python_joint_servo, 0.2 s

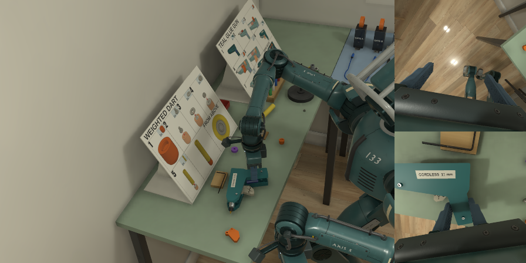R joints 111 42 -107 111 -76 83 -109, 419 -161 875, -1 -1 -100, -10 -100 1, 35. L joints 144 54 -126 90 119 -100 29, 440 346 1043, 0 0 -100, 0 -100 0, 110. Torso joints 263. Base. Camera 637 961 2068, -3 -76 -65, -99 13 -10
right.servo_j([1.941, 0.736, -1.872, 1.936, -1.329, 1.442, -1.903])
right.gripper.move(0.035)
left.servo_j([2.508, 0.948, -2.199, 1.570, 2.070, -1.754, 0.500])
left.gripper.move(0.110)
torso.move(0.263)
base.move(0.000, 0.000, 0.000)

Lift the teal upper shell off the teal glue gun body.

right.servo_j([1.951, 0.761, -1.879, 1.968, -1.330, 1.440, -1.802])
right.gripper.move(0.025)
